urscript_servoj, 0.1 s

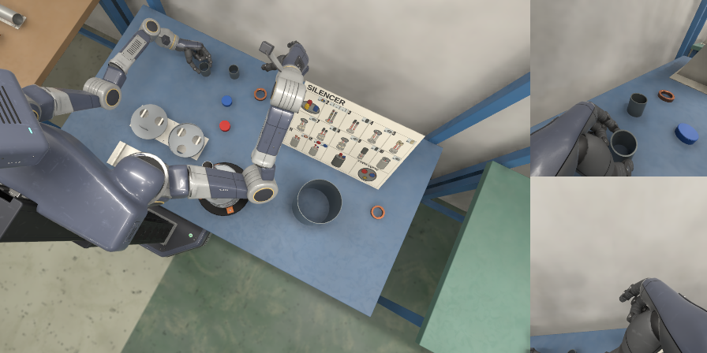R joints 56 69 -31 88 67 -91 42, 559 -331 421, 22 60 -77, 94 -34 0, 58, tips 15 -3 124, 15 96 126, 6 44 74, -10 40 66, -21 39 60. L joints -7 43 15 36 47 -71 -33, 587 1 34, -35 -61 -71, -87 50 0, 22, tips 15 -20 124, 15 -71 125, 6 -44 68, -10 -40 61, -21 -40 55. Torso joints 589. Base. Camera 99 -523 1260, 16 8 -98, 46 -89 1
servoj([0.9820, 1.2111, -0.5431, 1.5343, 1.1729, -1.5889, 0.7331]) # right
rq_move(102) # right
set_thumb([0.015, -0.003, 0.124]) # right
set_index([0.015, 0.096, 0.126]) # right
set_middle([0.006, 0.044, 0.074]) # right
set_ring([-0.010, 0.040, 0.066]) # right
set_little([-0.021, 0.039, 0.060]) # right
servoj([-0.1265, 0.7428, 0.2623, 0.6319, 0.8214, -1.2327, -0.5684]) # left
rq_move(196) # left
set_thumb([0.015, -0.020, 0.124]) # left
set_index([0.015, -0.071, 0.125]) # left
set_middle([0.006, -0.044, 0.068]) # left
set_ring([-0.010, -0.040, 0.061]) # left
set_little([-0.021, -0.040, 0.055]) # left
set_torso([0.589])
set_base([0.000, 0.000, 0.0000])

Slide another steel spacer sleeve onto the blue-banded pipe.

rq_move(103) # right
set_index([0.014, 0.095, 0.126]) # right
servoj([-0.1295, 0.7390, 0.2598, 0.6621, 0.8176, -1.2475, -0.5460]) # left
rq_move(235) # left
set_thumb([0.016, -0.037, 0.121]) # left
set_index([0.017, -0.055, 0.121]) # left
set_middle([0.006, -0.044, 0.065]) # left
set_ring([-0.010, -0.041, 0.058]) # left
set_little([-0.021, -0.040, 0.053]) # left
